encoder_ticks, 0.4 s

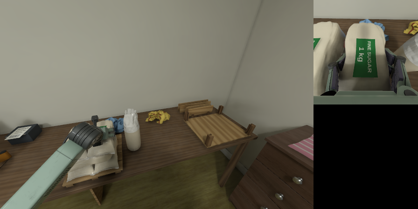R joints -74 75 69 130 124 82 -44, 759 73 167, 74 -5 -67, -7 -100 0, 87. Torso joints 601. Base. Camera 241 -34 597, 81 -32 -48, -37 -93 0
1210,2900,2837,3527,3456,2976,1544,87,601,0,0,2048

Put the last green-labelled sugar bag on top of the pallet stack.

1209,2900,2836,3528,3455,2976,1544,103,601,0,0,2048
